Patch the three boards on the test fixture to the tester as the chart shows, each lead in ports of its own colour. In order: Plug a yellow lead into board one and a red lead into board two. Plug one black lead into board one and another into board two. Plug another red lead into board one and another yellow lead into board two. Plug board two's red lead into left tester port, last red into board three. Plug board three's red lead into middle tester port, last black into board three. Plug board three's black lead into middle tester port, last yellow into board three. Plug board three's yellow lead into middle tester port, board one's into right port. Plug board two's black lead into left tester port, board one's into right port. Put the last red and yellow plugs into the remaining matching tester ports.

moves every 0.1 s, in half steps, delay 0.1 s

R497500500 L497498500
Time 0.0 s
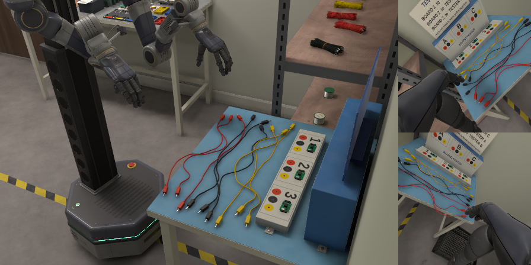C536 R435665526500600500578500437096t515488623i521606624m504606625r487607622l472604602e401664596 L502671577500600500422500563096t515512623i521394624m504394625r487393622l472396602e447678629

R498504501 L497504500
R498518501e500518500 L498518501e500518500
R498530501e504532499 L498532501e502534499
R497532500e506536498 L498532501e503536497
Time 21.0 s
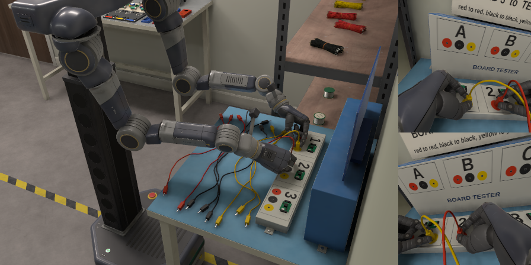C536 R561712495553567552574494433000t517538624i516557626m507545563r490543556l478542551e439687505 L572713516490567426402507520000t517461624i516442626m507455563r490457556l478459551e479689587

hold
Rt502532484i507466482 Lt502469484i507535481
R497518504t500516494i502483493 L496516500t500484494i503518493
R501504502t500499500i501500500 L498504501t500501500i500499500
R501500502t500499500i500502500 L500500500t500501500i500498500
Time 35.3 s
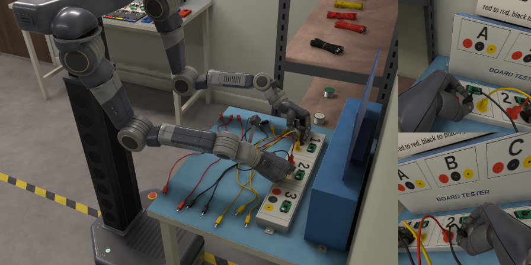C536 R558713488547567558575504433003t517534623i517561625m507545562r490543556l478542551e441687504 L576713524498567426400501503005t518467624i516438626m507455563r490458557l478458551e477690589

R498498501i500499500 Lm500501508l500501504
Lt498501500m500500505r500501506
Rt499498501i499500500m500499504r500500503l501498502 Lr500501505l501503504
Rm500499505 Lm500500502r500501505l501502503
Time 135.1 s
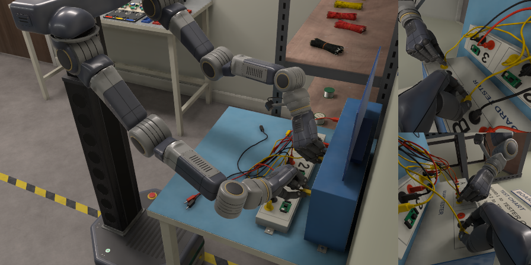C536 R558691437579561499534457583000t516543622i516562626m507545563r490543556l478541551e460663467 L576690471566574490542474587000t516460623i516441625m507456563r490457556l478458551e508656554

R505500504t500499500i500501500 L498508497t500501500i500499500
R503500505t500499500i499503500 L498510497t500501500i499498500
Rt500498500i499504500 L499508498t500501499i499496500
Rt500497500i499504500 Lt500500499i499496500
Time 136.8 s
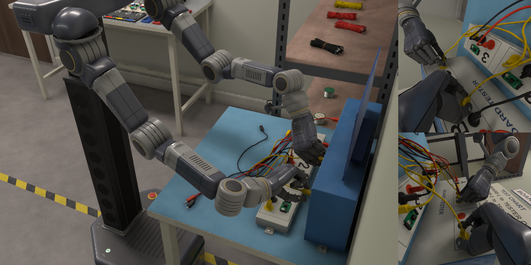C536 R559691438579561497536457583008t515530624i515564625m506544574r490541566l478539559e458667470 L576691470567573490541474587004t516465623i516438625m507456563r490457556l478458551e507658555

R463478507500504500500 L466468517499492498500t503493497
R451478511500512504500 L463474532496478497500t501493497
R447486516499520507500 L471486546496468497500t499503501m500500502r500501502l500501502
R449494519499526507500 L480498550495464496500t498509504i500499501m500501504r500501504l500501503
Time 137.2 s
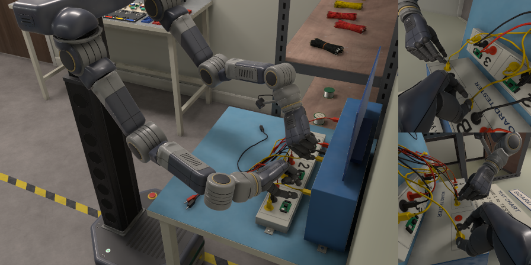C536 R550687439577563492542458580008t515530624i515564625m506544574r490541566l478539559e450676477 L570686475569573496532475591000t518459620i516438625m507456563r490457556l478458551e502666559

R452502520499528507500 L484504550495464496500t497510504m499501509r500503505l501503504
R455504518499530510500 L484506550498464497500t498507503i500499500r500501506l501501505
R455502518499530510500 L484504550498462497500r500500504
R452502517499530507500 L484504550495462496500m500500502r500499503l500500503
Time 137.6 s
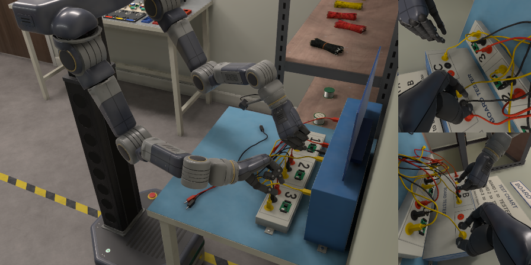C536 R540688442570567478559462571008t515530624i515564625m506544574r490541566l478539559e442684486 L567687485569571511508477597006t516468624i516437626m506457570r490460561l479461555e497673563

R452504517499530507500 L483504551495464496500m500500502r500500502
R455506518499528510500 L484504550497464495500m500500502l500500502
R457510517499528510500 L486506549497462495500r500501501
R459512516499530510500 L485508547496462497500r500501501
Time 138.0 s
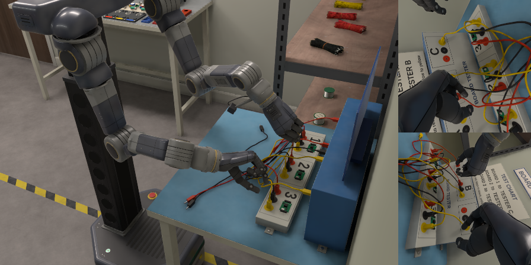C536 R530689444559572463576466556008t515530624i515564625m506544574r490541566l478539559e431689495 L563688497566570528480480596008t515470624i516437625m506457573r490459565l478461558e491678567

R459512516500530509500 L483510548496462497500
R456514515499530507500 L486510549495462496500r500500501
R456516515498530508500 L486512549497464495500
R459516516499530510500 L487514546498464497500
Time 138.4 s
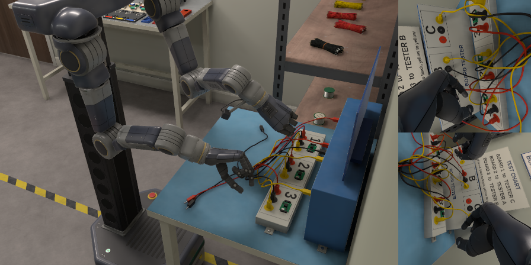C536 R520693447544575451589472537008t515530624i515564625m506544574r490541566l478539560e419691502 L560690507558569544453484587008t515470624i516437625m506457574r490460566l478460559e487681570

R460518515499530510500 L487516546496464497500
R462520514499530510500 L487520546496462497500
R461522512500530509500 L489520545495462496500
R461522512500530509500 L489522545497464495500
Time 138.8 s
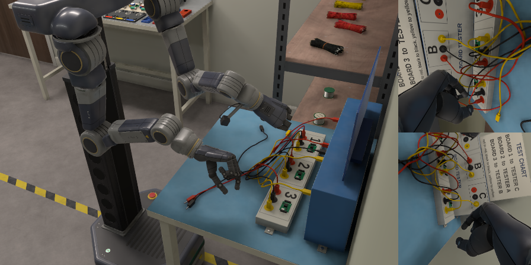C536 R511697450526577442596479516008t515530624i515564625m506544574r490541566l478539560e409691506 L557694518545569556431488571008t515470624i516437625m506457574r490460566l478460559e484683572

R459524513499530510500 L489524545498464497500
R461522512499530510500 L489526545496464497500
R460524511499532510500 L490528544495464496500
R460524511498532508500 L490528544495462496500
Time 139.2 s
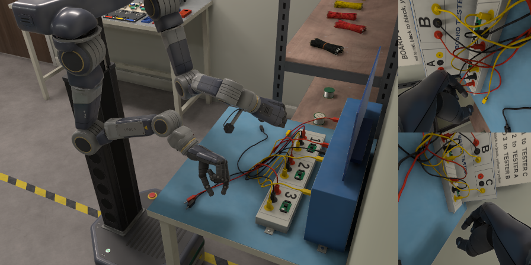C536 R500703452505578438599487491008t515530624i515564625m506544574r490541566l478539560e402691507 L554700529529570565412493546008t515470624i516437625m506457574r490460566l478460559e481685574

R461524512499530510500 L489528543496462497500
R461522512500530509500 L489528543496464497500
R462524510500530509500 L490528544495464496500
R462524510499530510500 L489530545495464496500
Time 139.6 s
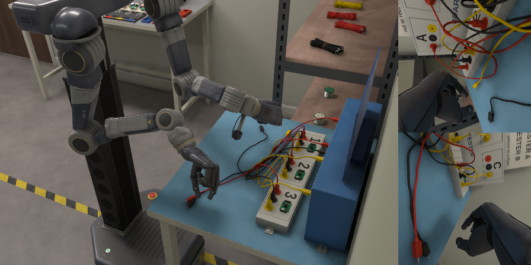C536 R491708455485577438595493469008t515530624i515564625m506544574r490541566l478539560e400690506 L551707539511572569402496520008t515470624i516437625m506457574r490460566l478460559e480686574

R463522511498530508500 L489528545498464497500
R465520510498528508500 L490526544498464497500
R470516508499522507500 L493522536496470497500
R481512506501516506500 L494516526496478497500
